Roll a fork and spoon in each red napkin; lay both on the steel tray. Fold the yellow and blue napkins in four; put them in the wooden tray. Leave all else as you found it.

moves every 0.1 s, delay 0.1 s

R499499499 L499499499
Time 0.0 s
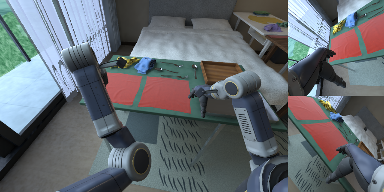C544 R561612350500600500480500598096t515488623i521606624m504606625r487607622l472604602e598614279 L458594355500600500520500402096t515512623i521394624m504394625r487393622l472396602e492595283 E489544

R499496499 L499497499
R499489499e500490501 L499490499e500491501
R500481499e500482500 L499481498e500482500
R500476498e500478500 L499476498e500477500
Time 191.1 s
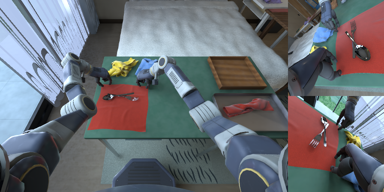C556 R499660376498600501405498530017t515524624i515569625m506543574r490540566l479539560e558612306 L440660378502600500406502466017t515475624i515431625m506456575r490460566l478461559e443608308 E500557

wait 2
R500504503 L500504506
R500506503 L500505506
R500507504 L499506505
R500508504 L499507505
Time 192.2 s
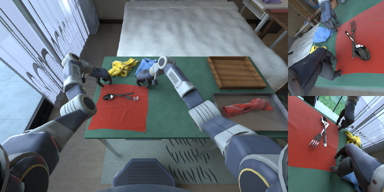C555 R499661377499600501405498530017t515524625i515569625m506543574r490540566l479539560e557612307 L440661379501600501406502466017t515475624i515431625m506456575r490460566l478461559e443607309 E500557

R500509504
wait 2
Rt500506500i500496500 L500508505t500496500i500503500
R500508504i500495500 Lt500495500i500504500
R499508504t500507500i500495500 L502508506i500504500
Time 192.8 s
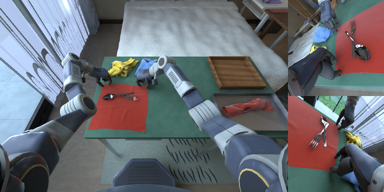C555 R499660377499600501405499530012t515527625i515566626m506543574r490540566l479539560e557612307 L440661379501600501406501466015t515474625i515433625m506456575r490460566l478461559e443607310 E500557

R498508504t500506500i500494500 Lt500494500i500504500
R497508505t500506500i500494500 L503507506t500494500i500504500
R497508505t500506500i500494500 L503507505i500504500
Rt500506500i501494500 L503508506t500493499i500505500
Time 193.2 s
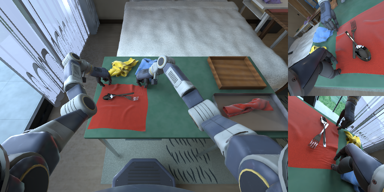C555 R498660377499600501405498530003t515533625i516559626m506543574r490540566l479539560e557611308 L441660379501600501406501466008t515470625i515438625m506456575r490460566l478461559e443607309 E500557

R498508504t500507500i501494500 L503508506t500493499i500505500
R497508504t500507500i501494500 L503508506i500505500
R497508505t501507499i501494499 L503507506t500495500i500505500
R497508505t501507499i501494498 Lt500495500i500505500
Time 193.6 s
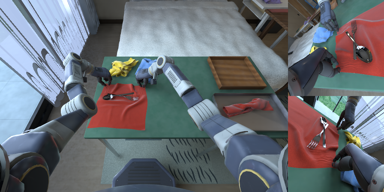C555 R497660377499600501405498530000t514540625i517553626m506543574r490540566l479539560e556611308 L442661379501600501406502466000t515464624i516444626m506456575r490460566l478461559e443607310 E500557

Rt501506499i501494498 L502507505t500495500i500505500
R498507504t501506499 L503508505t500494499i501506499
Rt501506499 Lt500493500i501506499
R499508505 Lt501493500i501505499
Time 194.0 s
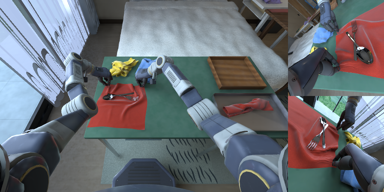C555 R497660377499600501405498530000t514542625i517553626m506543574r490540566l479539560e556611308 L442661380501600501406502466000t514461625i517449626m506456575r490460566l478461559e444607310 E500557

Lt501492499
L500508505t501491497i501505498
Rt501512497i501493498l500500499 Lt502481492i502516493m500500497r500500498l501500498
R500508504t503523492i503483493m500500497r500500497l500500498 Lt504472487i505526487r500500497
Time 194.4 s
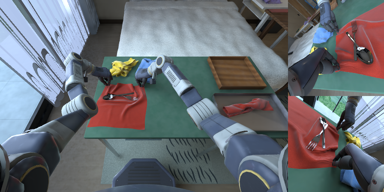C555 R496660378498600501405498530000t514542626i517553626m506543574r490540566l479539560e556611308 L442661380501600501406502466000t515458625i520449626m506456574r490460566l479461559e444607310 E500557

Rt504532486i505472486l501500497 Lt504470485i503529484m500500497l501499497
Rt505533484i506470484m500500497r500500497 Li500524486m500500497r500500497
Rt505532485m500500497r500500497l501501497 Lt509481490i503518489m500500497r500500497l501500498
Rm500500497r500500497 Lt509482491i503516491m500500497r500500497l500500498
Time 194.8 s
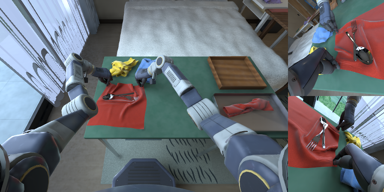C555 R496661377498600501405498530000t512546625i517553626m506544571r490540562l479539556e556611308 L443661379502600500406502466000t509448620i519461621m506455571r490460562l479460556e444608309 E500557

R501505502m500500497r500500497l500500498 L499501505i503515491m500500497r500500497l500500498
R501502501m500500497r500500497l500500498 L499499503i504517490m500500497l500500498
R501498499m500500497l500500498 L500496501t509481491m500500497r500499497l500499498
R501495498m500500497r500501498l500501498 L500494500m500500497l500499498
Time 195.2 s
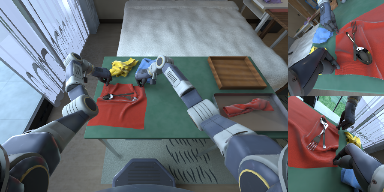C556 R497660376498600501405498530000t511546625i517552626m506545568r490540559l479540553e557612306 L443660378502600501406502466000t509448620i519460621m506455568r490460559l479460553e445608308 E500557

R500493498m500500497r500501498l500501498 L499493499m500500497l500499498
R500493498 L499494498t506509504i498489504m500501498r499498500l500499500
R500493498t504501500i500499500m500500497r500501499l500501499 L499494499m500502502r500500504l500501503
R501494499t504498500m500499501r500501503l501500502 L500493499m500502505r500501506l501501505
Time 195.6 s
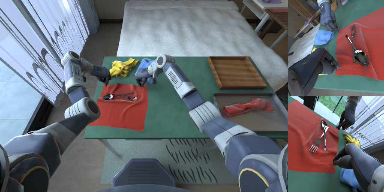C556 R497655374498600501405498530000t512545625i517553626m506545566r490541557l478541552e558613305 L442656376502600501406502466000t507451621i518457623m506455566r490458558l478459553e446610307 E500557

R501495499m500498504r500500505l501499505 L499494499t510484493i503514493m500501502r500500503l501501502
R500497500t502500499m500499506r500499506l501498506 L499496500t508491497i502506497m500500497r500499497l501499498
R500499501t503511496i502488496m500500499r499500500l500499500 Lt506507503i499491504m500500497r500500497
R500501503499500500500t502509497i501491497r499500497l500500498 Lr500500498l500500499
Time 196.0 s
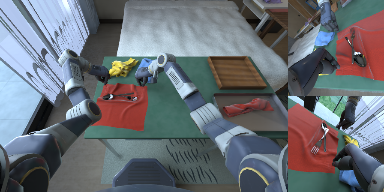C556 R497653372498600501405498530000t514542625i517552626m506544570r490541562l479539556e559614305 L442653374502600500406502466000t510450621i520459622m506456567r490459559l479459553e447611306 E500557

Rt502505499i501496499r500500497 Lt504503502i498495502m500501501r500500501l500501501
Rm501500500r500501500 Li500497501
Rt502504498m500500502r500500501l500500501 Lt505501501l500500501
Ri500497499m500500503r500500502l500500502 Li501497502
Rm500500503r500500503l500500502
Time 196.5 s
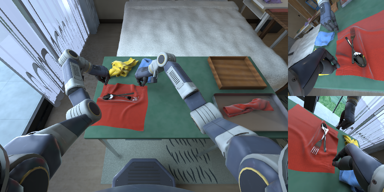C556 R497653372498600500405498530000t514541625i517552626m506544568r490541560l478540555e559613305 L442653374502600500406502466000t508451622i519456623m506456567r490459560l479460554e447611306 E500557

Rt501505498i500496498r500500502 Lt504502501
Rr500500501 Li501497501
Rt501504499i501500500 Lt503503500m500500501
Rt501503499i500503500m500500501r500500501l501500501 Lt503502500
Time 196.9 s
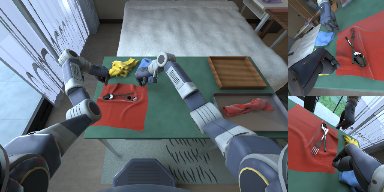C556 R497653372498600500405498530000t513539625i517550625m506544570r490541563l478540556e559613305 L442653374502600500406502466000t509451622i520456623m506456567r490459560l478460555e447611306 E500557

Rt501503499m500500502r500500502l501499502
Ri500502500m500500503 Li501496502
Ri500501500 Lt502503501
Rt501504499
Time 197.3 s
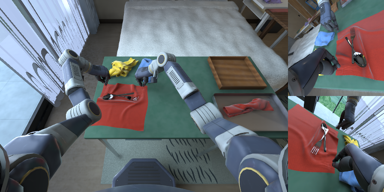C556 R497653372498600500405498530000t513539625i517550625m506544573r490541564l479539558e559613305 L442653374502600500406502466000t509451621i521456624m506456568r490459560l478460555e447611306 E500557

Lt502505502i500494502m500500501r500500501l501500501
Rt501503499i500502500 Lm500500502r500501503l501501502
Rr500500501 Lm500500503l500501503
Rl500500501 Lm500500503r500500503
Rt501504499 Lt502504501l500500502
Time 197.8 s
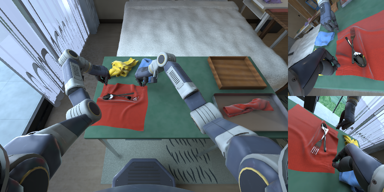C556 R497653372498600500405498530000t513539624i518550625m506544573r490541565l479539559e559613305 L442653374502600500406502466000t509453621i520454624m506456572r490459564l478461557e447611306 E500557

Lm500500502
Lt502503501i501496501
Rl500500499 Lt502502501i501497501
Lm500500499l500500499
Lr500500499
hold
hold
hold
Rt501503499
hold
hold
Rt501504499
Rm500500499r500500499
hold
hold
hold
Rt501503499
hold
hold
Rt501504499
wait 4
Rt501503499
hold
hold
Rt501504499
hold
Ri500502500
Rt501501499i500504501 L500503505t502504502i500494502
R500504504t501492500i499513502m500500501r500500501 L500504506500501500500t502513503i499486504m500500501r500501501l501500501
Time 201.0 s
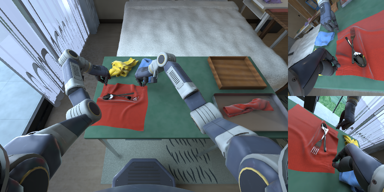C556 R497653372498600500405498530000t514539624i518550625m506544572r490541565l479539558e559613305 L442653374502600500406502466000t509454621i521455624m506456572r490459563l478461557e447611306 E500557

R500505505500499499500t501484500i498523502l500500501 L500504506t502522502i499477503m500500502r500500502l500500502
R500505506t501483500i498523501m500500502 L500504506t502521501i499479501l500500502
R500505506t500489500i498514499 L500505506499500501500t501513500i498486499r500500502
R500505506499499500500i499503498 L500505506t501505500i498494499
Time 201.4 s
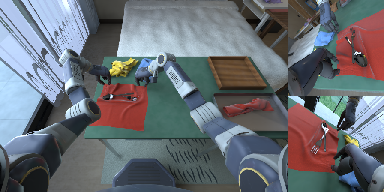C556 R497654373499600500404499529019t515524624i516571627m506544574r490541565l478539559e559613306 L443653375502600500406502467016t511475624i520432627m506456574r490459565l478461559e447610307 E500557

R500505506t500499500 L500505506t502501500i498498499
R500505506500499499500 L500504507500500501500i498500499
R500505506t500501500 L500504507
R500505506 L501504506500501500500t501500500
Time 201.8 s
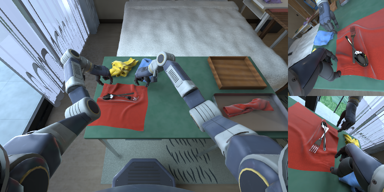C556 R497654374500600500404500528021t515521624i515572626m506544575r490541565l478539559e558612307 L443654376500600500406500467020t513477624i517429626m506456574r491460566l478461560e446609307 E500557

R501505506 L501505506500501500500i499500500
R501505506499499499500t500501500 L500505507
Lt501499500
Lt501499501i499501500
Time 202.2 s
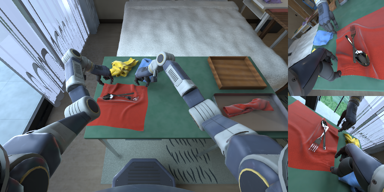C556 R498655375501600500404501528020t515523624i515572626m506544575r490541565l478539559e557611308 L443655377500600500405500468020t514477624i516429626m506456574r491460566l478461560e446609308 E500557

L500503505
hold
hold
R500504504 L500503504
